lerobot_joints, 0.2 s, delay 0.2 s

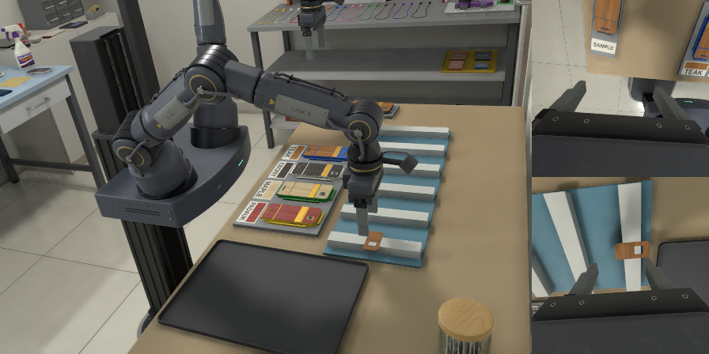R joints -3 55 -8 53 -14 72 2, 634 -242 65, 0 0 -100, 1 -100 0, 73. L joints -6 -5 -21 101 -21 78 -11, 332 383 228, 0 0 -100, 1 -100 0, 110. Torso joints 483. Base. Camera 866 -1118 712, -40 77 -50, 91 38 -14
{"right_j1.pos": -2.9, "right_j2.pos": 54.7, "right_j3.pos": -8.4, "right_j4.pos": 53.3, "right_j5.pos": -13.6, "right_j6.pos": 72.1, "right_j7.pos": 2.0, "right_grip.pos": 67, "left_j1.pos": -5.7, "left_j2.pos": -5.2, "left_j3.pos": -21.0, "left_j4.pos": 101.5, "left_j5.pos": -21.4, "left_j6.pos": 78.4, "left_j7.pos": -11.3, "left_grip.pos": 100, "t1.pos": 482.6, "forward.pos": 0.0, "left.pos": 0.0, "turn_left.pos": 0.0}

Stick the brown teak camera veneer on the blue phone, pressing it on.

{"right_j1.pos": -0.3, "right_j2.pos": 57.6, "right_j3.pos": -8.3, "right_j4.pos": 48.2, "right_j5.pos": -13.5, "right_j6.pos": 73.3, "right_j7.pos": -0.7, "right_grip.pos": 67, "left_j1.pos": -5.7, "left_j2.pos": -5.3, "left_j3.pos": -21.0, "left_j4.pos": 101.5, "left_j5.pos": -21.5, "left_j6.pos": 78.4, "left_j7.pos": -11.2, "left_grip.pos": 100, "t1.pos": 482.6, "forward.pos": -0.1, "left.pos": 0.0, "turn_left.pos": 0.0}
